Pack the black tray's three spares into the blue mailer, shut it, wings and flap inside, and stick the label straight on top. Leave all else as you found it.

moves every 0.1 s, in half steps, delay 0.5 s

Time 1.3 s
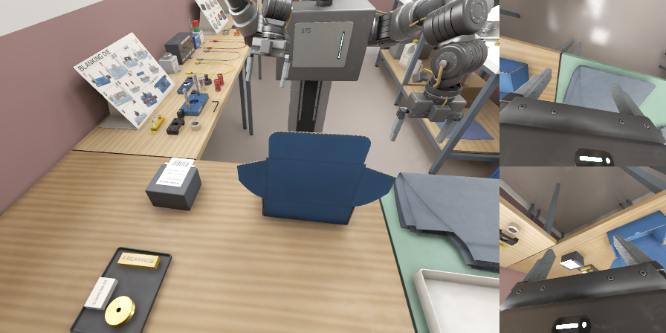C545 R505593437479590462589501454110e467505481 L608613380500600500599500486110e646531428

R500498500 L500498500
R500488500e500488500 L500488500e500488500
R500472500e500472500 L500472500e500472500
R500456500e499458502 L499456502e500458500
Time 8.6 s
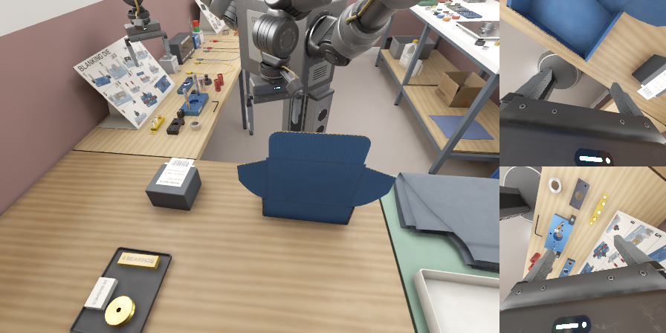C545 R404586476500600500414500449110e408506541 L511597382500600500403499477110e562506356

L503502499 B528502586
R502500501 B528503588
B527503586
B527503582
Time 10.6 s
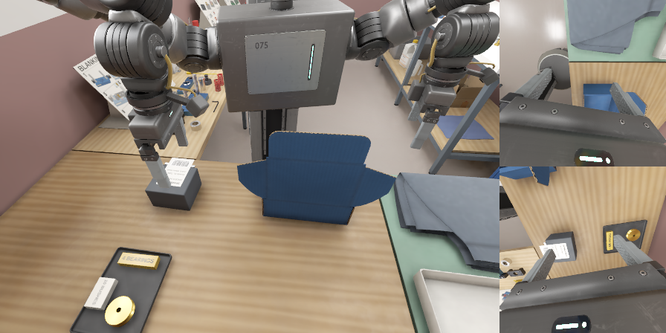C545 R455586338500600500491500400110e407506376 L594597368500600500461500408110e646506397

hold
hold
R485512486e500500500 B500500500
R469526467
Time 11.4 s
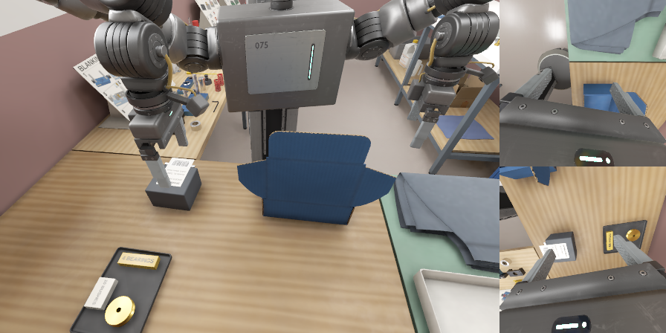C545 R455586338500600500491500400110e407506375 L594597369500600499462499408110e646506397

R426562420499500502500
R427560420
R427560420
R431558427e514554462
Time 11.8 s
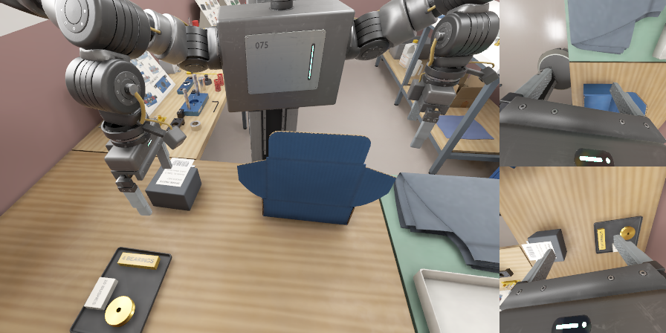C545 R445595326500600500491500400110e405510372 L594597369500600499462499408110e646506397

R445548440e512552466
R460534458e510540476
R480514477e506520487
R495504493
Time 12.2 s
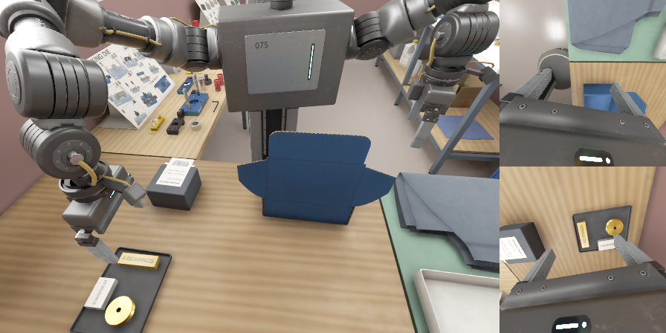C545 R429607310499600501491501400110e405520365 L594597369500600499462499408110e646506397

hold
R502500501499500502500
hold
R502510510500500500460
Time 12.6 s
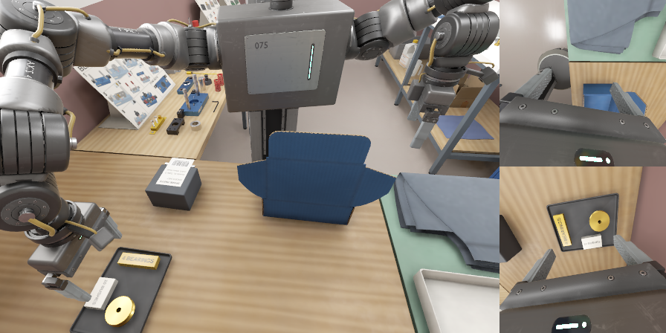C545 R419616299499600501491501400110e408530359 L594597369500600499462499408110e646506397

R506530529500502500460
R510556554498504499460
R512580572499506497460e433550528
R512586568499506497460e440560522
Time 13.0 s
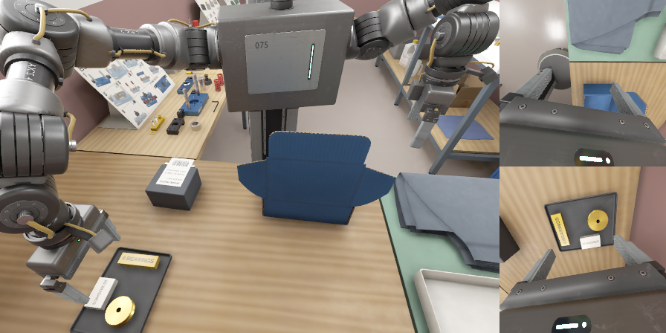C545 R419616299498600500491500400110e408531358 L594597369500600499462499408110e646506397

R506578547501506498468
R505552522
R505526509
hold
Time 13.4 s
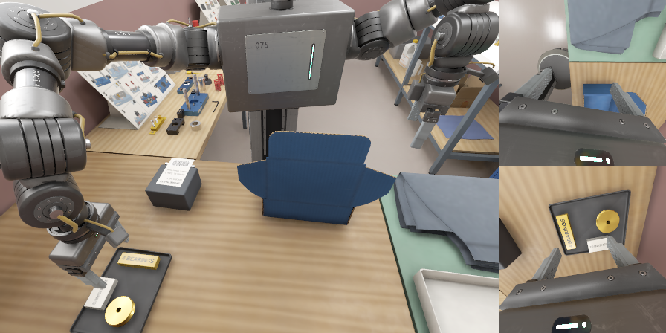C545 R420624306498600500489500401079e403533360 L594597369500600500462499408110e646506397

hold
hold
R497510501
R497522501
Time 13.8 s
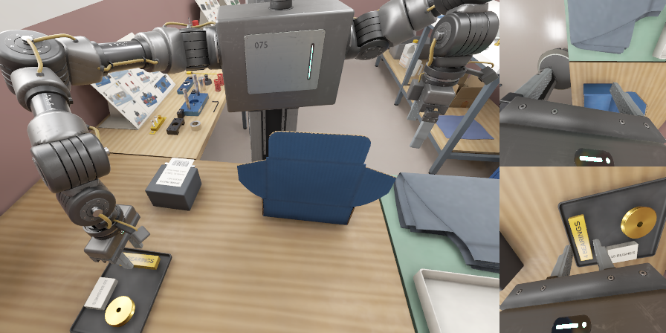C545 R422638315499600500486500401039e395543363 L594597369500600499462499408110e646506397

R499528502
R499524502498498499500
R500514500
hold
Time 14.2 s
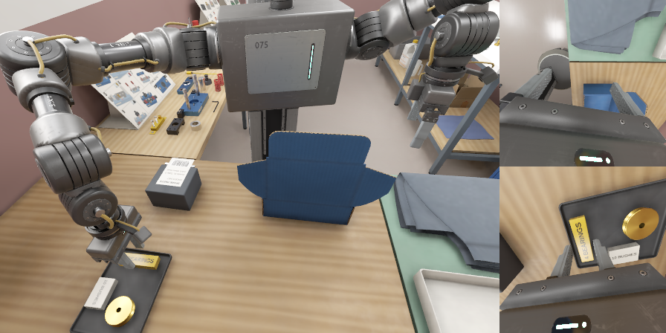C545 R422638315500600500486500401039e395544363 L594597369500600499462499408110e646506397

hold
hold
R500500500500500500481
hold
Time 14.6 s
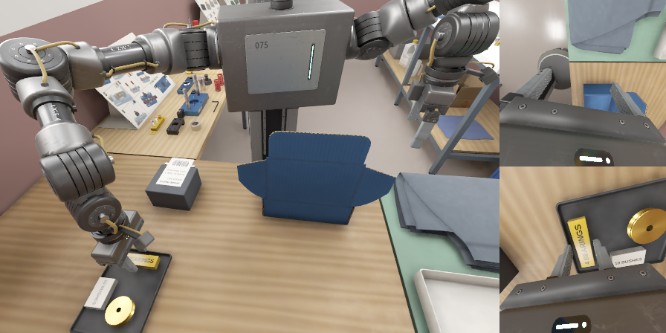C545 R421644315500600500487499401039e394546363 L594597369500600499462499408110e646506397

hold
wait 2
R500500500500500500493
R501486503
R503462504
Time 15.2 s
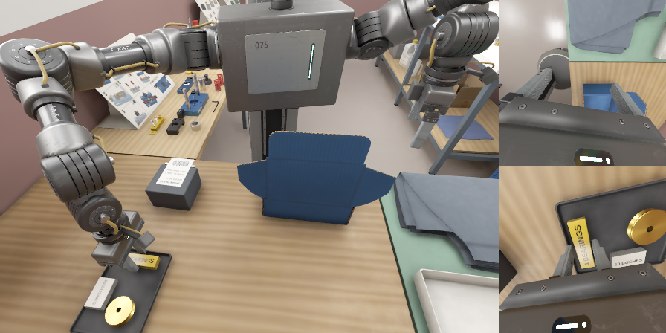C545 R422644315500600499487499401028e394547363 L594597369500600499462499408110e646506397

R515448514
R535450533
R560460556502502501500
R582470573
R595476584e516476494
